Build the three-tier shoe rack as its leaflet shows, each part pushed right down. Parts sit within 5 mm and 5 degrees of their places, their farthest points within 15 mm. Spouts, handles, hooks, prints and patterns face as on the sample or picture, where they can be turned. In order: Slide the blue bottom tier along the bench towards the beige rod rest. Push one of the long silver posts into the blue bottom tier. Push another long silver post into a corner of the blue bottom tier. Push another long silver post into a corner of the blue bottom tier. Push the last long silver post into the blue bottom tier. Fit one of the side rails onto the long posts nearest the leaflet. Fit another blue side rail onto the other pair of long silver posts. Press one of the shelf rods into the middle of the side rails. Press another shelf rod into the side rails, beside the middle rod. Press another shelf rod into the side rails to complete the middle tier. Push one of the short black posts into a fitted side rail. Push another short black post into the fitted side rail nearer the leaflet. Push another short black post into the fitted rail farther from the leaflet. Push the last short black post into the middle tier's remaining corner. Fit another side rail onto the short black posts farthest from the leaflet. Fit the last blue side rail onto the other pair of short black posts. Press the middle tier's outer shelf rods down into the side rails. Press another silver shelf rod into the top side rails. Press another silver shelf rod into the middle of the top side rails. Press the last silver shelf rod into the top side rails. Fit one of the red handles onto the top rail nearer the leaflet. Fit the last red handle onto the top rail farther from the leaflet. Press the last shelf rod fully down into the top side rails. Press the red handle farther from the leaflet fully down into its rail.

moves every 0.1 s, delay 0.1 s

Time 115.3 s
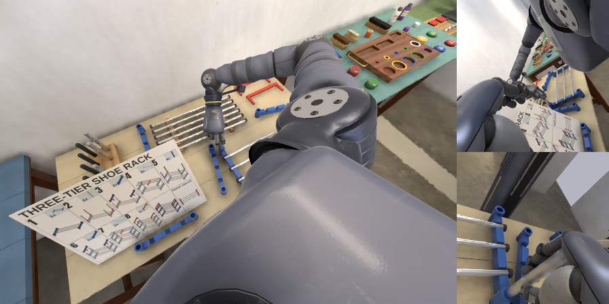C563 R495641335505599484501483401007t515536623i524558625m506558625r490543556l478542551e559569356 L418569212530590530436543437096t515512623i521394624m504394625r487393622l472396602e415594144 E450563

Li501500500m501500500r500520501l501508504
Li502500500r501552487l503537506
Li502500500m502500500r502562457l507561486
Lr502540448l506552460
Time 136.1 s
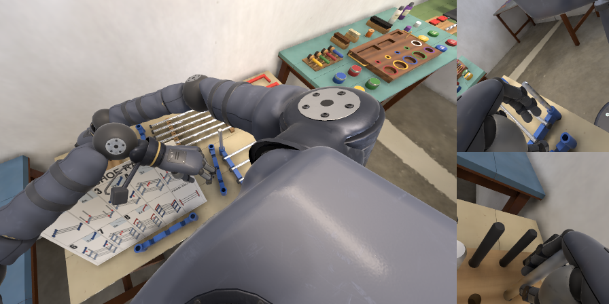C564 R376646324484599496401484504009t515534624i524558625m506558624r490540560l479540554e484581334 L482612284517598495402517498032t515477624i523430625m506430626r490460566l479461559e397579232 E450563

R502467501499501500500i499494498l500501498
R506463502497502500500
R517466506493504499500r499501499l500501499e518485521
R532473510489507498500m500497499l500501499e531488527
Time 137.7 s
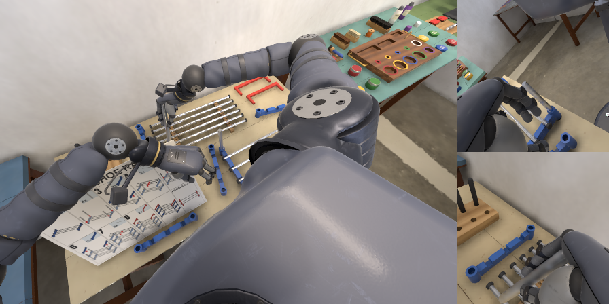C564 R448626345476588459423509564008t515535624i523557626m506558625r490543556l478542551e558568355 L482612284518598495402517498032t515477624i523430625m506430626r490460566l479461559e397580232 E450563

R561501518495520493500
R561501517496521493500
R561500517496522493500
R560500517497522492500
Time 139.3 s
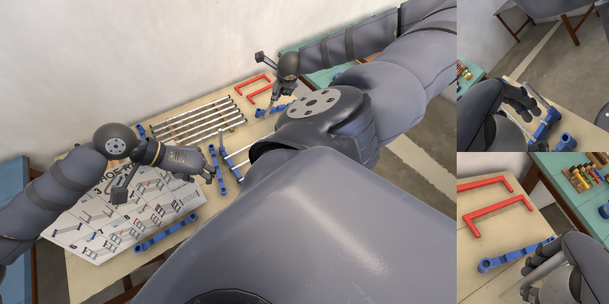C564 R554626375487599495559512580008t515535624i524557625m506558625r490543556l478542551e600527324 L482612284517598495402517498032t515477624i523430625m506430626r490460566l479461559e397579232 E450563

R549500514509522487500
R540501511509521488500
R529506508507515491500
R519515506503507495500
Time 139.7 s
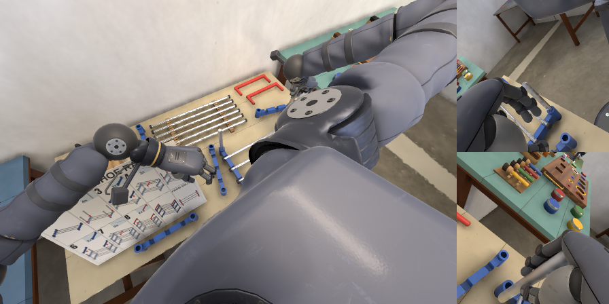C564 R576627382506599510583489555008t515535624i524557625m506558625r490543556l478542551e600529326 L482612284517598495402517498032t515477624i523430625m506430626r490460566l479461559e396580232 E450563

R510515504
R504508501
hold
hold
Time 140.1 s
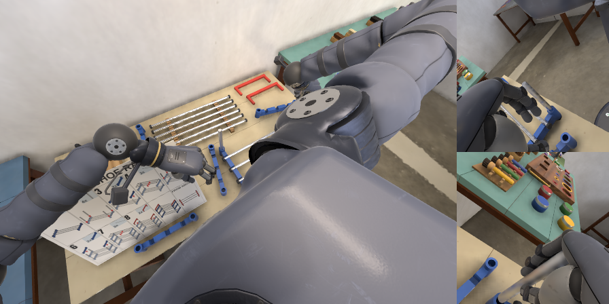C564 R582632383511599512585484550008t515535624i524557625m506558625r490543556l478542551e598532329 L482612284517598495402517498032t515477624i523430625m506430626r490460566l479461559e397580232 E450563

hold
hold
R501504499
R501507499
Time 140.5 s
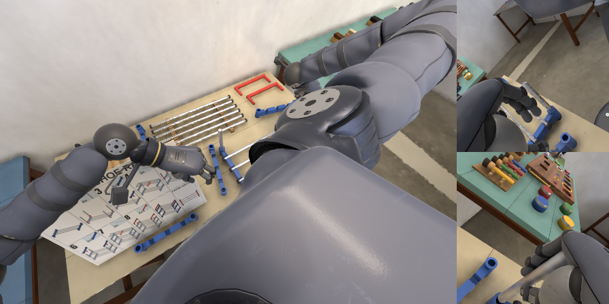C564 R582632383511599512585484550008t515535624i524557625m506558625r490543556l478542551e598532329 L482612284517598495402517498032t515477624i523430625m506430626r490460566l479461559e397580232 E450563

R501505499
R500502499
R499501499
R499502500
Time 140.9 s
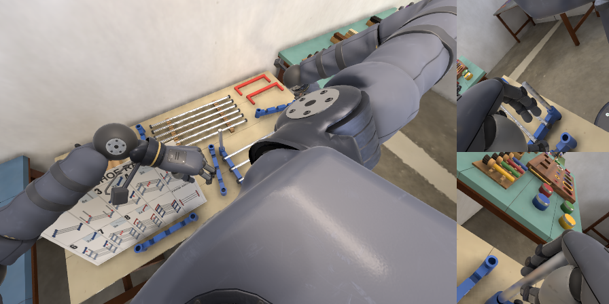C564 R582634383511599512585484550008t515535624i524557625m506558625r490543556l478542551e598533330 L482612284517598495402517498032t515477624i523430625m506430626r490460566l479461559e397580232 E450563

R500504500
R500504500
R500502500t503510498i498492497
hold
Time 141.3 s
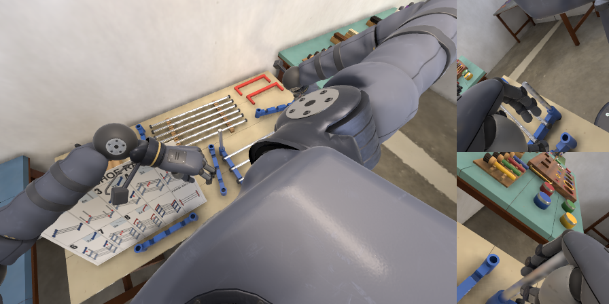C564 R582635383511599512585484550008t515535624i524556625m506558625r490543556l478542551e598534330 L482612284517598495402517498032t515477624i523430625m506430626r490460566l479461559e397580232 E450563

R500501500
R500501500
hold
R499502501500500499500
R498504501500500497500
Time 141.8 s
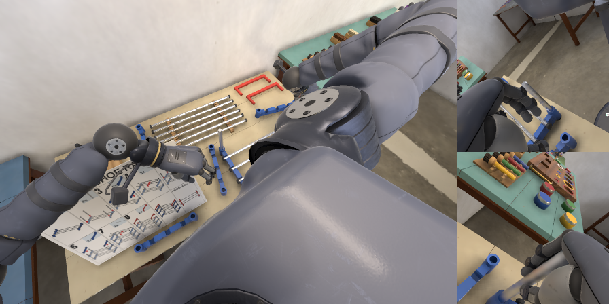C564 R582635383512599512585484550008t515535625i524557625m506558625r490543556l478542551e597534331 L482612284517598495402517498032t515477624i523430625m506430626r490460566l479461559e397580233 E450563

R498508501
R499512501
R500515500
R499519499
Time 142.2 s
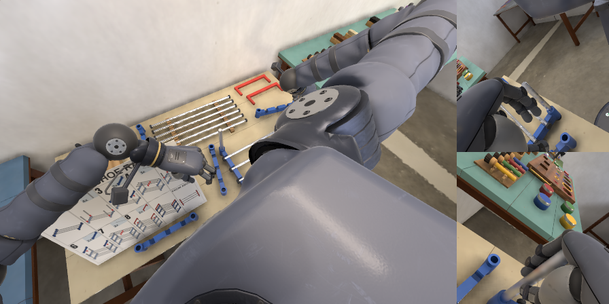C564 R582637384514598512585481550007t515535624i524556625m506558625r490543556l478542551e597536333 L482612284518598495402517498032t515477624i523430625m506430626r490460566l479461559e397580233 E450563

R498523499498500501500t501510496i499496498m500496498
R498525499
R499525498497499501500
R498526497
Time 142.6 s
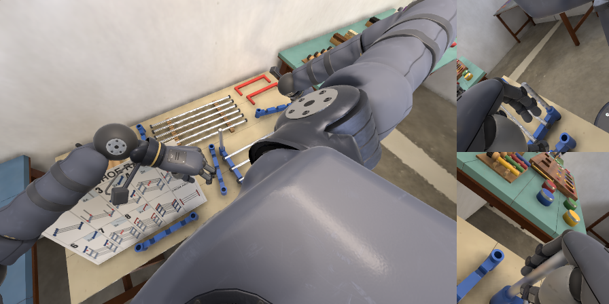C563 R582641384514598512585481549007t515535624i524557625m506559625r490543556l478542551e595538335 L482612284518598495402517498032t515477624i523430625m506430626r490460566l479461559e397580233 E450563

hold
R498527499
hold
R499526499
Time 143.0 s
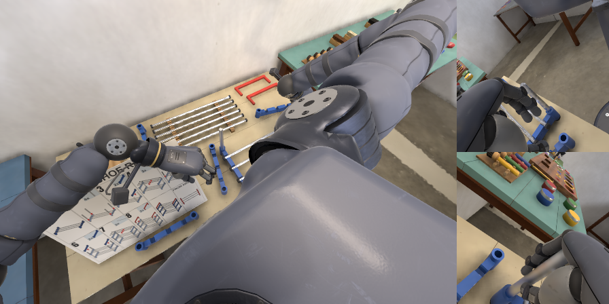C563 R582641385515598513585481550007t515536623i524558625m506559625r490543556l478542551e595539337 L483613285518598496402518498032t515477624i523430625m506430626r490460566l479461559e398580235 E450563

R499525499t501507498i499496499m500496498
R500517500497500502500t500502500i500498500m500499500
R501508501498500502500t500499500i500501500m500501500
R501504502499500502500t500498500i500502500m500502500
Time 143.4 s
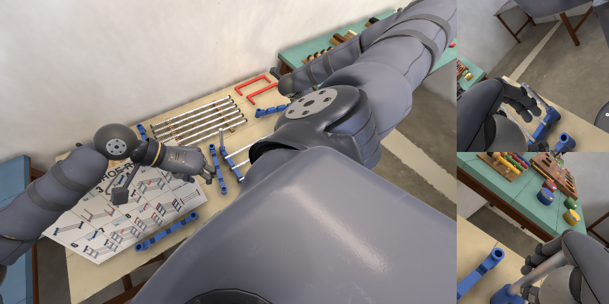C563 R582641384514598512585482550008t515536624i525558625m506560625r490543556l478542551e595538336 L482612285518598495402518498032t515477624i523430625m506430626r490460566l479461559e397580234 E450563

R501499501t500497500i500503500m500503500 L501497502
R500486500t500496500i500504500m500504500 L497487503
R500470500t500491500i500509500m500509500r500500503l501498502 L493474506
R500458500i499509500m500507500r500499504l501497503 L489461508
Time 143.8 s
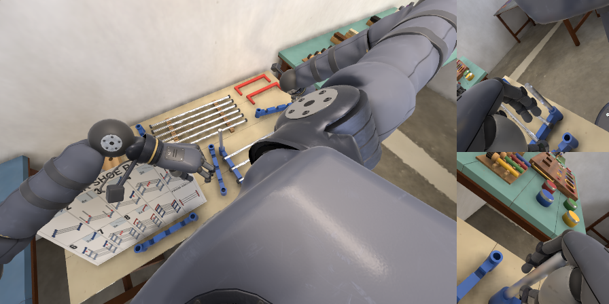C564 R581636383512599511585484550017t515531624i525562625m506564625r490543556l478542551e596536332 L481608285517598495402517498032t515477624i523430625m506430626r490460566l479461559e396578233 E450563

R500454499t500494501r500498507l500498505e514480476 L486453510
R498458498m501501500r500499504 L486448512
R494466497499499500500r500501503l500500503 L486446513e497468511
R479481492493492501500t500499500r500500502 L485446513e498466510
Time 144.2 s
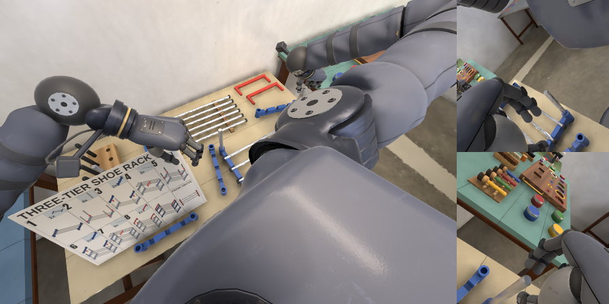C564 R581618383512599511585484550031t515524625i524570625m506570625r490541563l478539556e601527323 L476587290518598495402517498032t515477624i523430625m506430626r490460566l479461559e395568237 E450563

R463494486487486502500r500500502l501500502 L485446513e501466511
R452500481483482503500 L485446512
R446501479482479504500r500500501l501500502 L485447512
R444501478483477504500r500499501 L486449512
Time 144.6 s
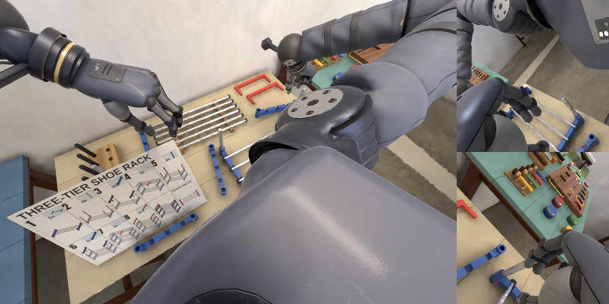C564 R564614375508599493572498569032t515523624i524570625m507570625r490541565l479539558e601527323 L469563295518598495402517498032t515477624i523430625m506430626r490460566l479461559e395553241 E450563

R444502477484477504500l500500501 L487452511
R444502477485477505500r500499501 L489462509e507473507
R443501478486476505500 L492473506e505479504
R444501478487475505500 L496486503
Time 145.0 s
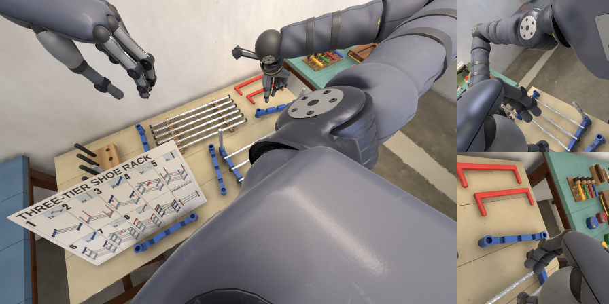C564 R539615365508596473543521588032t515523624i524570625m507570625r490540566l479539560e597533331 L464544300518598495402517498032t515477624i523430625m506430626r490460566l479461559e398541245 E450563

R444501477488475506500
R444501476489475506500
R444501476490475506500
R444502476491475507500
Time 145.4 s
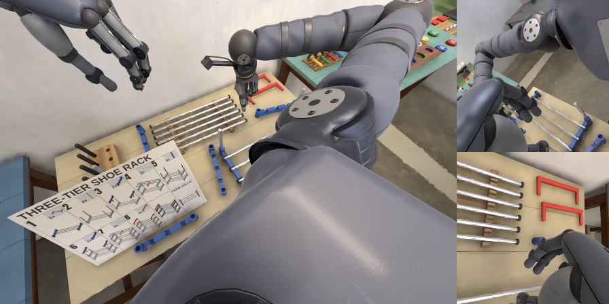C564 R514615355514591461506539592032t515523624i524570625m507570625r490540566l479539560e588545342 L463542300517598495402517499032t515477624i523430625m506430626r490460566l479461559e399538246 E450563

R444501477492474508500
R445501476493474508500
R445501476494474508500e459523517
R445500475495474509500e458521514
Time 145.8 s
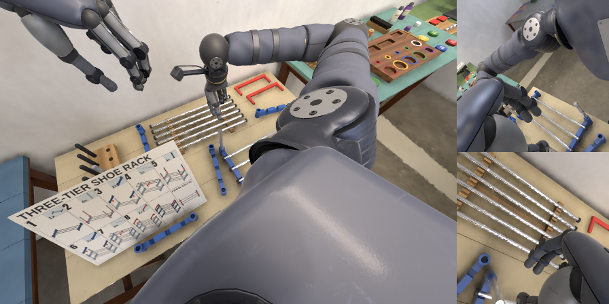C564 R490616344520588457466548581032t515523624i524570625m507570625r490540566l479539560e572559351 L463542300517598495402517498032t515477624i523430625m506430626r490460566l479461559e399538246 E450563

R444500476496474510500
R445501475497474510500
R445500475498474511500
R445500475499475512500
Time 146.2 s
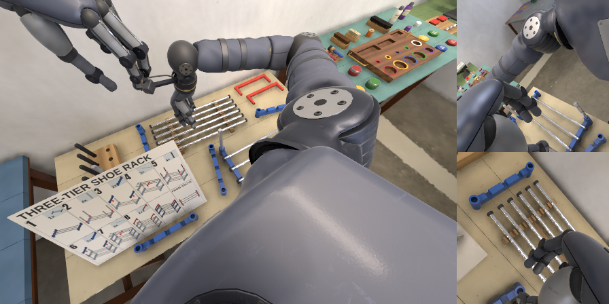C564 R463616333525589462427543554032t515523624i524570625m507570625r490540566l479539560e548570357 L463542300517598495402517498032t515477624i523430625m506430626r490460566l479461559e399538246 E450563

R446500475500475512500
R446500474501475512500
R446500474501475513500
R446501475501476514500e459509492
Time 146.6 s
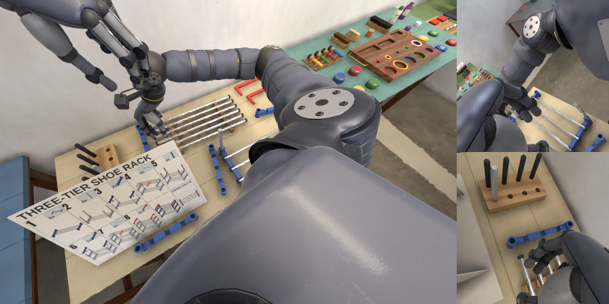C564 R442616323522593471408530526032t515523624i524570625m507570625r490540566l479539560e532576356 L463542300517598495402517498032t515477624i523430625m506430626r490460566l479461559e399538246 E450563

R446501475502476515500
R446500475503476515500
R446500475504477516500
R446501475504478517500
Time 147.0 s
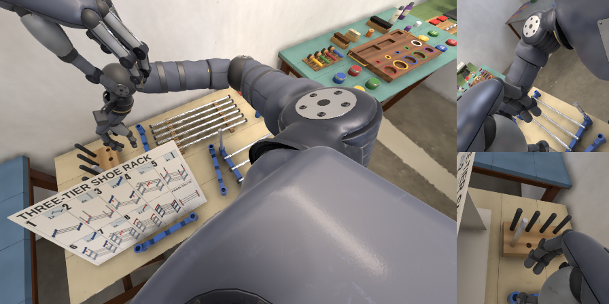C564 R417616313511597480401509490032t515523624i524570625m507570625r490540566l479539560e513579351 L463542300517598495402517498032t515477624i523430625m506430626r490460566l479461559e399538246 E450563

R447501476505478517500
R455501479505480516500
R464503483504483515500
R476511489502490509500
